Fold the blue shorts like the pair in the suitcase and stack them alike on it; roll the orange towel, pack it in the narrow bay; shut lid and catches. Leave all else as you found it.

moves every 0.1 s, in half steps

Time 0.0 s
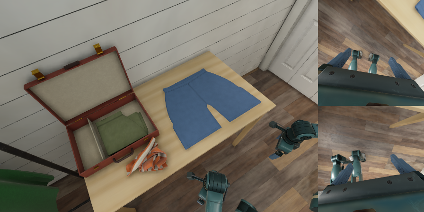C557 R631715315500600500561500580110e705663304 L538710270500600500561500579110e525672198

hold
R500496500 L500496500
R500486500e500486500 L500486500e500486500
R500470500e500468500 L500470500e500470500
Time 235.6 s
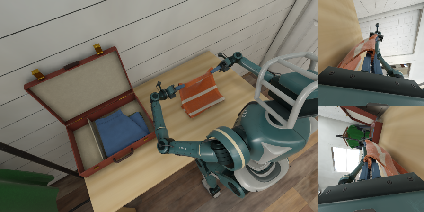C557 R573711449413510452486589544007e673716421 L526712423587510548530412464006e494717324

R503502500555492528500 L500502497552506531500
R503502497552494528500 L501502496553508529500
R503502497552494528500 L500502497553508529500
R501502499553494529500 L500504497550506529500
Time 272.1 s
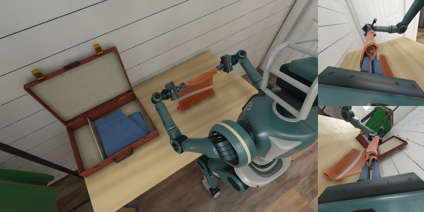C557 R576703443413510452473408529007e655721405 L530704417587510548535555424006e514721327

R503496497553494529500 L501496496546506525500
R501498496534496518500 L501498496529504516500
L501500499511502506500
hold
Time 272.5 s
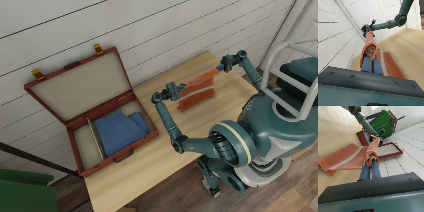C557 R576703443413511452483402510007e655722405 L530704417587510548528571435006e515721327

hold
R501500501501500501500
hold
hold
R500500500
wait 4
R516500471503500500500 L515500472500500503500
R532500444507500499500 L529502444499500504500
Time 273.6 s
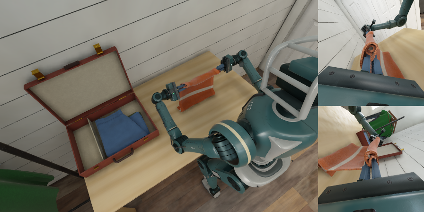C557 R577703441413511452483402509007e656723403 L531704415587511548527571435006e515722326

R538498436507500499500 L535502433499500504500
R532498444507500499500 L532502441499500504500
R526502455507498499500 L525506454
R522504462507498499500 L520508464499502504500
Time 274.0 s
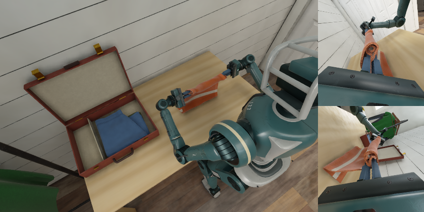C557 R584703429413515453481402504007e664727394 L538705403586514548526570434006e518727313

R516504473507498499500 L513508473499502504500
R509504486507498499500 L509510483497502506500
R503512497509498494500 L503518494497500508500
R497524506507498490500 L496526504498500513500
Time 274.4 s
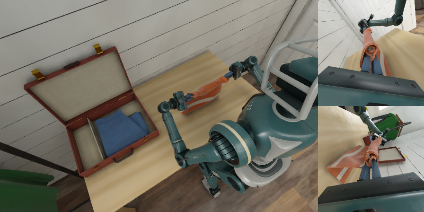C557 R586705425414519453479402499007e667728392 L540707399586519547522570432006e518727310

R493536515509500489500 L491538514497502514500
R488548522510500487500 L488548520495502515500
R487558527510500487500 L485554525495500515500
R485560528510498487500 L484558527495500515500
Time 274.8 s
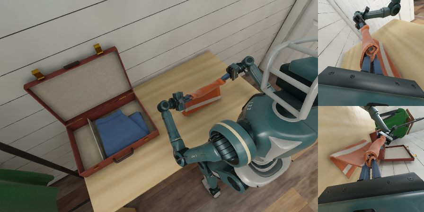C557 R584714429416529454471405493007e666727395 L538717403584528546514570430006e517726312

R484558532512498489500 L483556528497502514500
R482554534510500487500 L484552529495502515500
R482550534509500489500 L481546532495500515500
R481546538509500489500 L480542536496500513500
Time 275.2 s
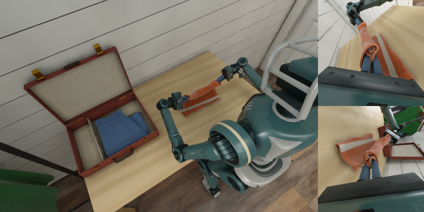C557 R580726436419538455464408487007e663725399 L534728409581538544507569428006e515724317

R478544543509500489500 L477540542497500511500
R475542546507500490500 L472540546496500513500
R475540546507500490500 L474538545496502513500
R477536545509500489500 L475534541496502513500
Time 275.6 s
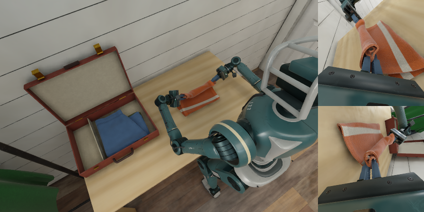C557 R575735445422546457458411482007e657721405 L529736419578546543501568426006e514721326

R481532538507500487500 L480528534497500514500
R485526528506500489500 L484524524497500514500
R491520517506500492500 L490520515496500510500
R494516511504502493500 L494516508497500506500
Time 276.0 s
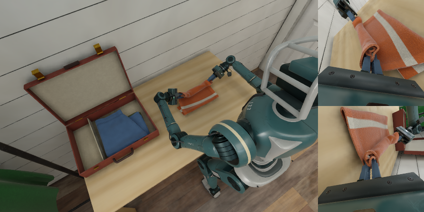C557 R572740451426553459451415479007e652717410 L526742424574553541495566425006e513717332

R497512508503502494500 L496514504497500506500
R498508507500502494500 L497510503
hold
R501502501 L500500500499500501500
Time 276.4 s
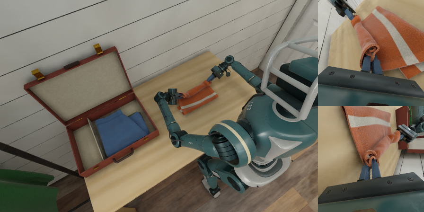C557 R571742453427555460449417479007e651716411 L526744425573555540494565424006e513717333

R501502499501500499500
L499500499
hold
R501500501
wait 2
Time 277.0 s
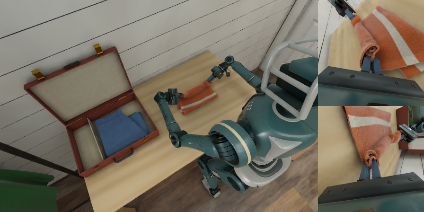C557 R571743453427556460448417479007e651716411 L526744425573555540493564424006e513717333

R501498501500500500505
hold
R501498501500500497508
hold
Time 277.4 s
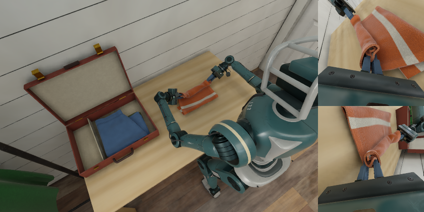C557 R571742453427556460448417479015e651716411 L526744425573555540493564424006e513717333

R500500500500500500500
R504500501
R508500503
R513500507
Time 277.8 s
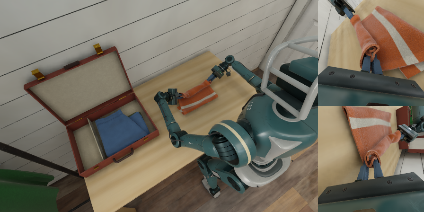C557 R572742453427556460448417479015e651716411 L526744425573555540493564424006e513717333

R515500510
R518500510
R521500510
R524500513
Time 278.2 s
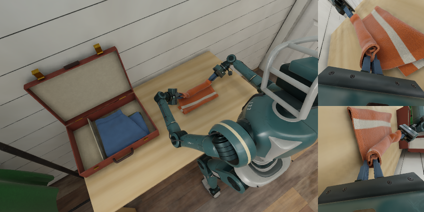C557 R576742455427556460448417479015e653715412 L526744425573555540493564424006e513717333

R524500513
R522500512
R520500512
R520500512
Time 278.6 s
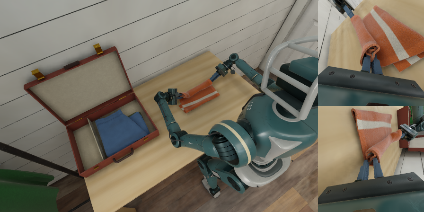C557 R580742458427556460448417479015e655714413 L526744425573555540493564424006e513717333

R518494510497504497503
R517482509489508494500
R513472507482512490505
R510468507480514488500
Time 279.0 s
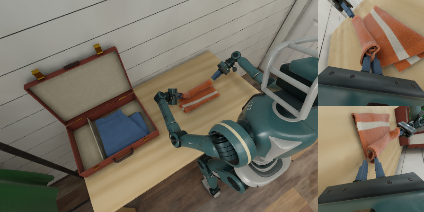C557 R584739460428556460444418488020e657713414 L526744425573556540493564424006e513717333

R507472504473522484500
R504482501459534478500
R500492500448540472504
R499496499443544469500
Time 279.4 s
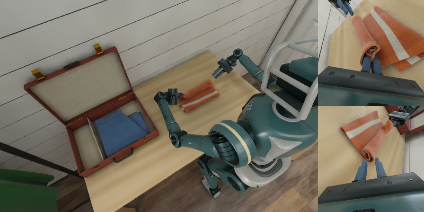C557 R585735460427556460433429522024e657713415 L526744425573556540493564424006e513717333

R497494500443544469503
R500494500443544469500
R500494500445544469500
R500496500444544468500
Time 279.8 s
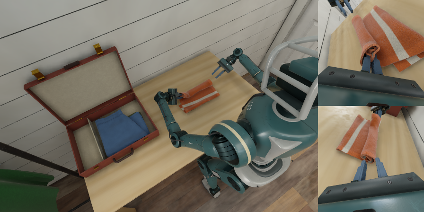C557 R585734460427556460435463567027e656713414 L526744425573556540493564424006e513717333

R499498499443544469504
R499496499443544469500
R499498499443544469500
R500498500445544469500
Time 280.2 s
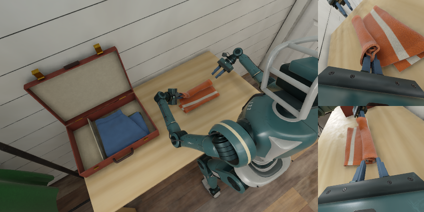C557 R584733460427556460458509590031e655713414 L526744425573556540493564424006e513717333

R500498500445544469505
R499498499443544469500
R497498500443544469500
R497500500443542469500
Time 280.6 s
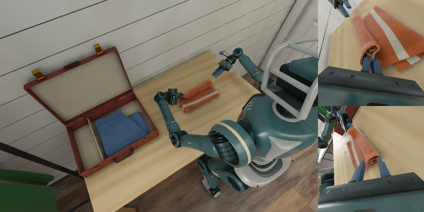C557 R584733460427556460493552585036e654714414 L526744425573556540493564424006e513717333

R499500499444542471505
R499500499444542471500
R497500497444542471500
R496500499445542472500
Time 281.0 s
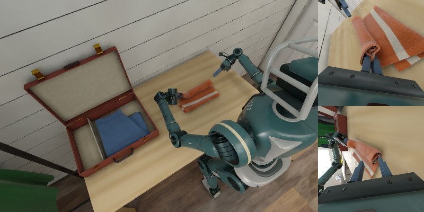C557 R584733460427555460530579554041e653714413 L526744425573556540493564424006e513717333

R494502497445542472505
R494502497444542471500
R493502496443540472503
R492502494444540474500
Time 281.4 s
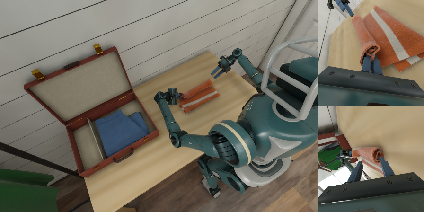C557 R583733459426554459556583507049e651715412 L526744425573556540493564424006e513717333

R492502494444540471500
R492502494444540471500
R490502496443540472505
R489502494443540472500
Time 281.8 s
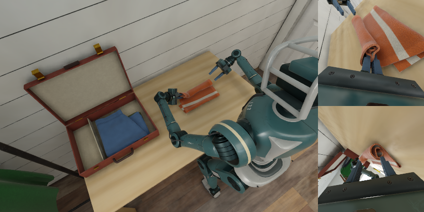C557 R581734458425552459566562458054e649716411 L526744425573556540493564424006e513717333

R489502491444540471503
R489504491444538471500
R489506491443538472503
R489504494443538472500
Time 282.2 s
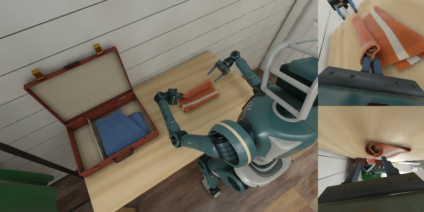C557 R578734456424551459558523422060e646717409 L526744425573556540493564424006e513717333

R492504494455530477500
R494502497478516488500
R499500499494504497500
hold
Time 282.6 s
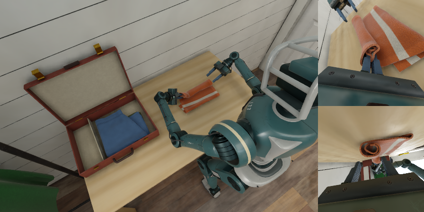C557 R577735456424550459548500412060e645718408 L526744425573556540493564424006e513717333

hold
R494502494496502496504
R488504487492506494508
R485506484490508493500
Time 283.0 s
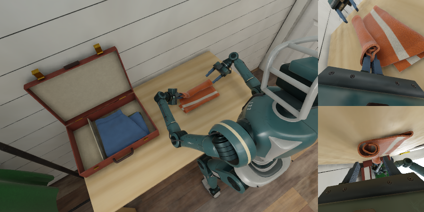C557 R575735454424551459546496411068e644718408 L526744425573556540493564424006e513717333

R488508487489508491504
R490510490489508491500
R493510493489508494500
R494512494492508494500
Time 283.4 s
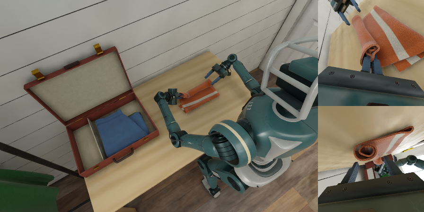C557 R574737452425551459540486409072e643720406 L526744425573556540493564424006e513717333

R496514496494506494500
R496516496494504494500
R497518497494504497500
R499520499494504497500
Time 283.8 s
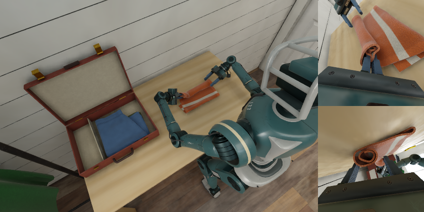C557 R573741451425552459536481409072e643721404 L526744425573556540493564424006e513717333

R500520500496504496500
R500512500
hold
hold
R500500500
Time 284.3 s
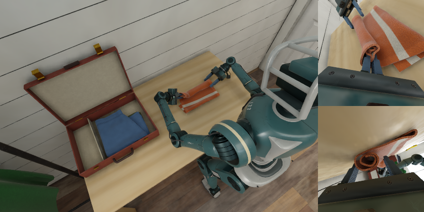C557 R573743451425553460535479409072e643721404 L526744425573556540493564424006e513717333

R500500500499500499494
R501500499
R501500496500500500494
R503500494
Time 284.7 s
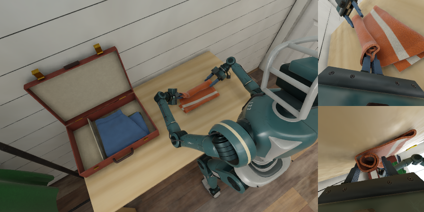C557 R573743451426553459535479409060e643721404 L526744425573556540493564424006e513717333

R503500494500500500494
hold
R503498497500500500494
R503498497
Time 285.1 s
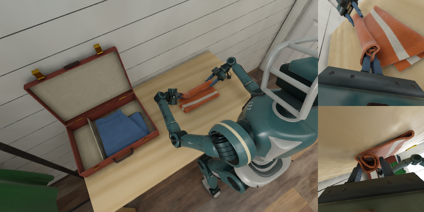C557 R574743450426553459535478409048e643722403 L526744425573556540493564424006e513717333

R501500496500500500494
R501500496
R501500496500500500494
hold
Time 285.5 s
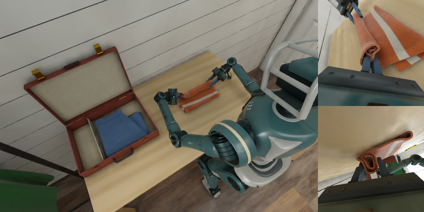C557 R574743449426553459534479409037e644722402 L526744425573556540493564424006e513717333

R501500499500500500494
R501500499
R501500499500500500494
R500500497
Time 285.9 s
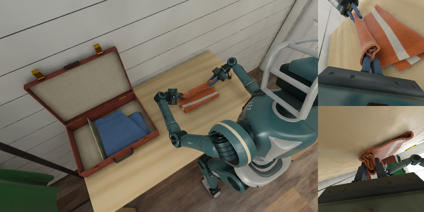C557 R574743449426553460534479409025e644723402 L526744425573555540493564424006e513717333

R500500497500500500494
hold
R500502500500500500494
hold
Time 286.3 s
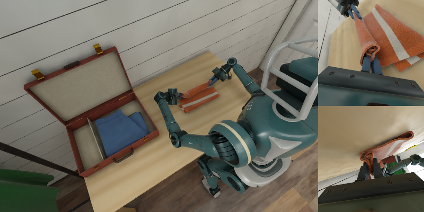C557 R574743449426553460534479409014e644723402 L526744425573555540493564424006e513717333

R500502500500500500495
hold
R500500500500500500496
hold
R500500500500500500497
R500502500500500500497
R500502500500500500504
hold
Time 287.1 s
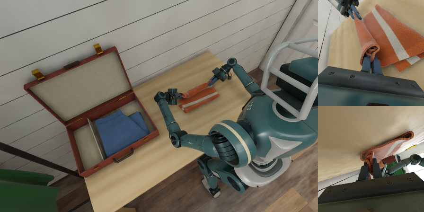C557 R574743449425553459535479409011e644723402 L526744425573555540493564424006e513717333

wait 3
L500500500500500500510
L500498500500500500503
L500498500500500500505
hold
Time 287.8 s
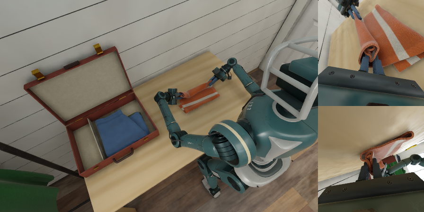C557 R574743448425553459535479409011e644723402 L526743425573555540493564424015e513717333

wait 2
L497500500
L494500497
L492500494
L489500494
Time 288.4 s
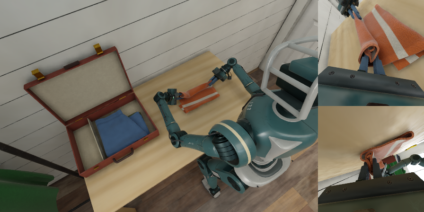C557 R574743449425553459535479409011e644723402 L525743424573556540493564424015e512717333

L485500493
L482500490
L480500488
L478500488
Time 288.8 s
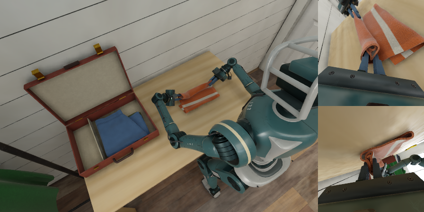C557 R574743449425553459535479409011e644723402 L521743422573555540493564424015e511716332

L476500487
L478500488
L480500488
L480500491
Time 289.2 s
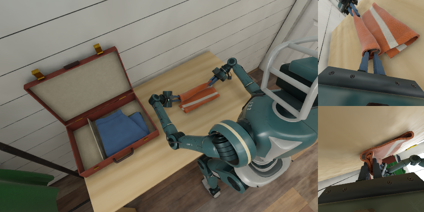C557 R574743449425553459535479409011e644723402 L516743420573555540493564424015e509715330

L482494490496498499503
L483482491490494496500
L486472491487490493500
L489466494487490493500
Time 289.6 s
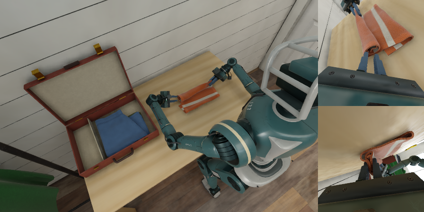C557 R574743449425553459535479409011e644723402 L513740418573556540498560420018e507714329

L493470496478482488505
L497480500461470479500
L500490500450462471503
L500492500445458469500
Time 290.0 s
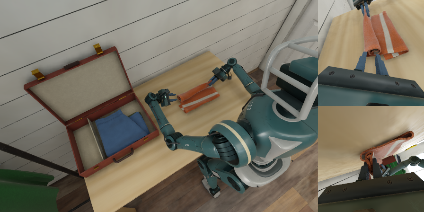C557 R574743449425553459535479409011e644723402 L512735417573556540522537410026e506713329

L500492500444456468503
L500492500444456468500
L501494501444458468503
L503496500445458469500
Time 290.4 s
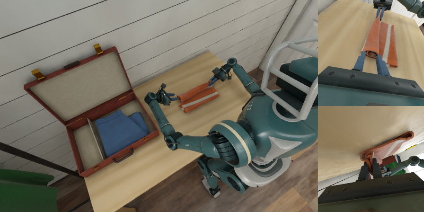C557 R574743449425553459535479409011e644723402 L512734417573556540553491416032e506713330

L501496501445458469503
L500496500444456468500
L500496500443456469500
L501498499443458469500
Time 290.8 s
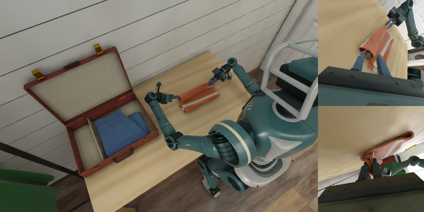C557 R574743449425553459535479409011e644723402 L512733417572556540568449448035e507714330

L503498500445458469505
L501498499445458469500
L503500500445458469504
L503500500445458466500
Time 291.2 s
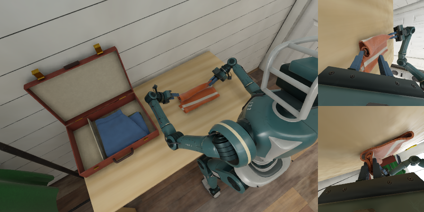C557 R574743448425553459535479409011e644723402 L512733417573556540563422495044e507714330

L504502501445458466503
L506502503445458466500
L507502504447458468504
L508502503447460468500
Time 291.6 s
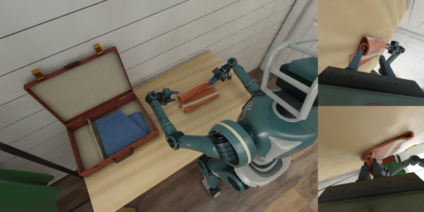C557 R574743449425553459535479409011e644723402 L514733418573554541537418543051e509715331

L510502504445460466503
L511502506445460466500
L514502506445460466503
L514502506445460466500
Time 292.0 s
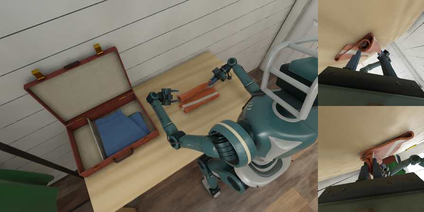C557 R574743449425553459535479409011e644723402 L516733419575553541501438578057e511716332

L514504506445460466504e504504501
L515504507445462466500e504504501
L515504507445462466503
L517506509445462466500
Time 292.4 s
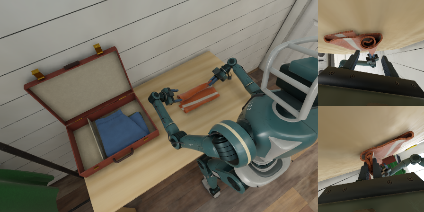C557 R574743448425553459535479409011e644723402 L519734420576551541466477591064e512717332

L513504507455470474500
L506502503476484487500
hold
hold
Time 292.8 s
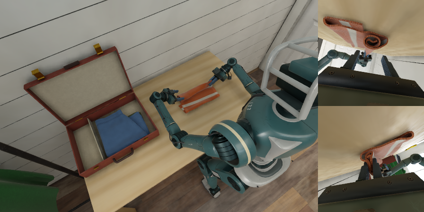C557 R574743449425553459535479409011e644723402 L521735421576550541452500588064e514718333

hold
L508504506496498499506
L514508512490494496511
L517510514487492496500
L514512512487492496507
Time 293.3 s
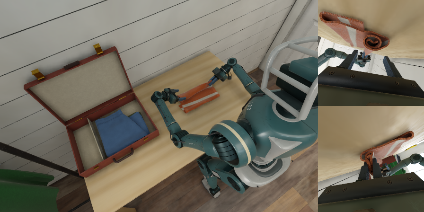C557 R574743449425553459535479409011e644723402 L523736423575551541449506586075e515718334

L513512510489492494500
L511514509489492494500
L508516506489494497500
L504518504492494497500
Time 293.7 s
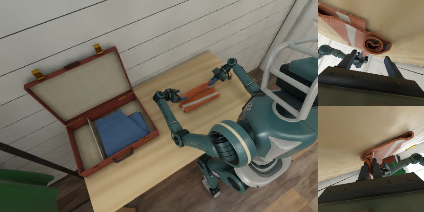C557 R574743449425553459535479409011e644723402 L525739424575552541445515582080e517718335

L503518503493496498500
L503520503493496498500
L503522503493496498500
L501522501494496497500
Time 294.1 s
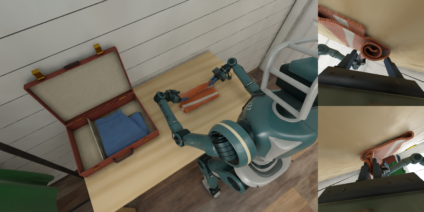C557 R574743449425553459535479409011e644723402 L526743425575553541443520580080e518719336

L500514500
L500506500
hold
L500500500499500501500
